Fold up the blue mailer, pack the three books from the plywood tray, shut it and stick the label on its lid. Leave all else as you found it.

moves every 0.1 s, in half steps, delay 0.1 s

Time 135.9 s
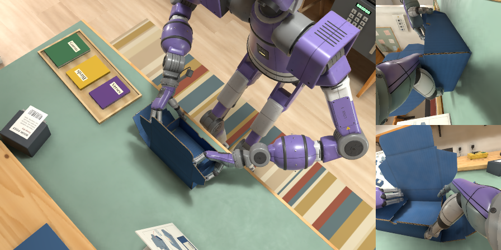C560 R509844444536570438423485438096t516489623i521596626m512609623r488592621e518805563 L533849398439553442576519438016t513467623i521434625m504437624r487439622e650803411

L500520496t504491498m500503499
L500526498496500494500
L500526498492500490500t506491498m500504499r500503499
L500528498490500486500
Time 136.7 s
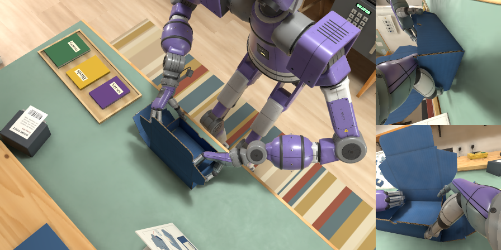C560 R509844444536570438423485438096t516489623i521596626m512610623r488592621e518805563 L533852398445555437577504436013t513467623i520438624m504438624r487441622e647801407

L500526498484500492500t504489497i500507498m500502499r501502499
L498524498484500496500
hold
L498522498
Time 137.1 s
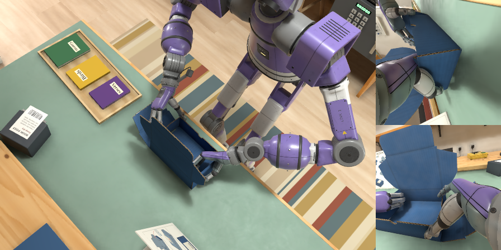C560 R509844444536570438423485438096t516489623i521596626m512610623r488592621e519805563 L534853398449556434576493435011t513465623i520439624m504439624r488442621e645799403

hold
hold
L498516498494498510500t504486496i500509498m500503500
L498510498498498512500t505474488i500516494m500506498r500503499
L498508498498498512500t506468484i500520492m500508497r500504499
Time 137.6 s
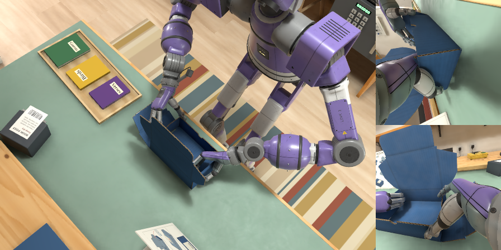C560 R509844444536570438423485438096t516489623i521596626m512610623r488592621e518805563 L534853398449556435576495436010t513464623i520439625m504440624r488442621e645799403

L498506498t507466482i499522491m500510496
L498506498496500508500t507466482
Lt507465481r501505498
hold
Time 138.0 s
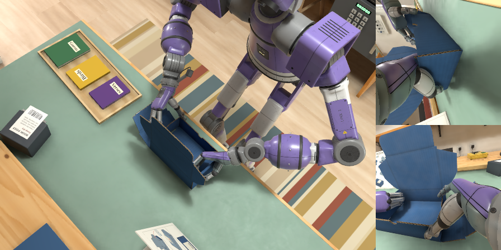C560 R509844444536570438423485438096t516489623i521596626m512609623r488592621e519805563 L534853398449556435577497436006t513463622i516442624m504442624r488442621e646800404

L498506498494500508500
Lr500505498
hold
Lt506468484i504518493m501507497
L496510498494502506500t504475489i504514495m500505498r500503499
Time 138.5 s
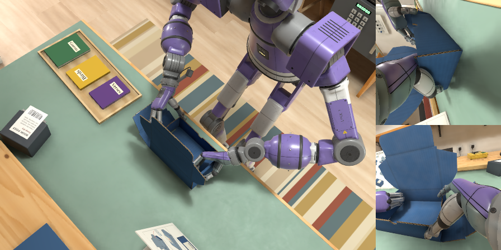C560 R509844444536570438423485438096t516489623i521596626m512609623r488592621e519805563 L534853398449556435577497436006t513463622i516442624m504442624r488443621e646800404

L496516498492502504500t503479492i503511496m500504499
L498520500492500502500t502482493i500508497m500503499r500502499
L498522500490500500500t503484494m500502499r500501500
L498524500490500498500t503486495i499507497
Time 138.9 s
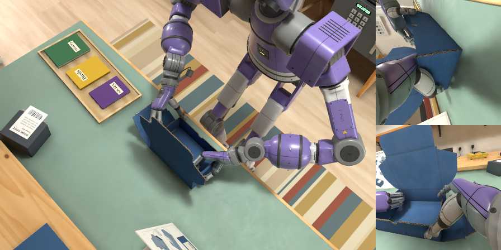C560 R509844444536570438423485438096t516489623i521596626m512610623r488592621e518805563 L534853398449555434577495436007t514464623i521442624m504442624r488443621e646800404

L498526500490500500500t503487496i499507498
Lt503488497i500506498m500501500
Lt503489497
hold
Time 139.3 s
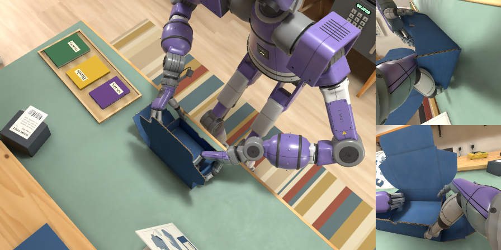C560 R509844444536570438423485438096t516489623i521596626m512610623r488592621e518805563 L534853398450555434576492435007t513464623i520441625m504442624r488443621e645799403

Lt503490497i500506498
Lt502492498i500504499m500501500
L496516498496498512500t501497500i500501500m500501500
L498508498502498518500t500501500i500499500m500499500r500499500
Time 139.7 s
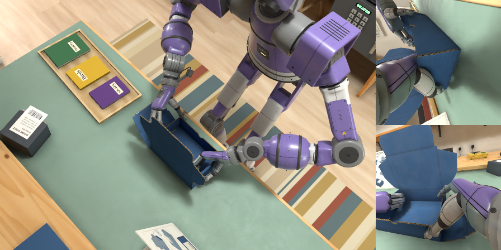C560 R509844444536570438423485438096t516489623i521596626m512610623r488592621e518805563 L534853398450556434576492435008t513465623i521441625m504441624r488443621e644799402

L498502496504496520500t500501500i500499500r500498500
L498498496506498522500t500501500i500498500m500498500r500498500
L496494498508500522500t500501500i500498500m500498500r500498500
L496490498508500520500t501504500i500496500m500495500r500494500
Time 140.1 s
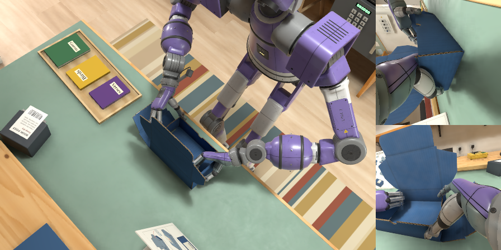C560 R509844444536570438423485438096t516489623i521596626m512609623r488592621e518805563 L533852398445556438577505436014t513468624i521438625m504439625r487440622e647800406

L496488500510500518500t501506500i500495500m500494500r500493500
L496490502510500516500t502506500i500495500m500494500r500493500
L498494500506500510500t501503500m500498500
Li499499499
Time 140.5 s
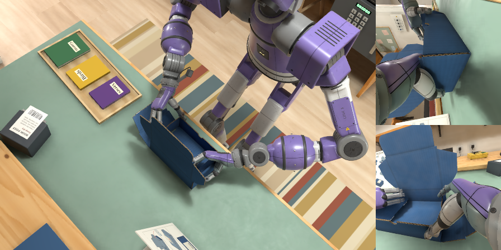C560 R509844444536570438423485438096t516489623i521596626m512609623r488592621e518805563 L533850398440554442576518438027t514474624i521431626m504432625r487433622e650802410

hold
Lm500500501
Li500502500
Lt500499500i500498500m500502500r500503500
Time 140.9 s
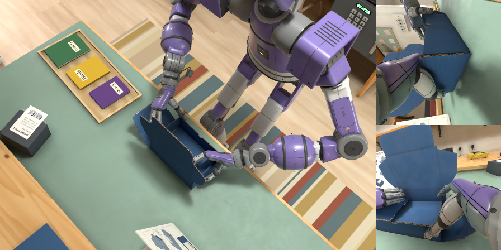C560 R509844444536570438423485438096t516489623i521596626m512609623r488592621e518805563 L533849398439553442576519438028t515474624i520430625m504432625r487432622e650803411

L500502498502500502500t500497501m500505500r500505500
Lm500505500r500505500
L502506496502500502500t500496501i501499501m501500500r500505500
L502510496t501499499m500502499r500501500
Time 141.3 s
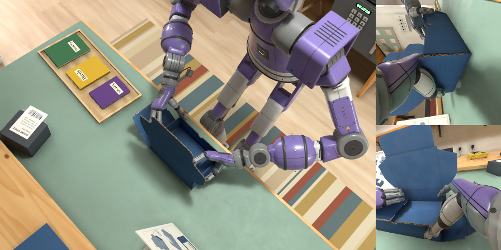C560 R509844444536570438423485438096t516489623i521596626m512609623r488592621e518805563 L533849398438553442576520438026t515472625i520428625m504435626r487437622e650803412

L502516496500500498500t501493498i500503500m500504499r500499500
L500518496498500496500t501488496i500506498m500506498
L500518498492500492500t501486496i500508498m501507498
L500520498488500488500i500505499
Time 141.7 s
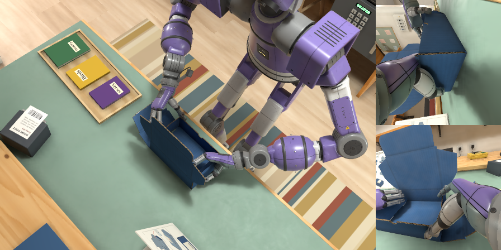C560 R509844444536570438423485438096t516489623i521596626m512609623r488592621e518805563 L533851398439554442576519438019t514468623i521431624m504435625r487436622e650803412

L498520498486500486500i500504499m500506498r500501500
L498522500484502488500t503488497r500502500
L498522500484502490500m500505499
L498522500484500490500i500501500
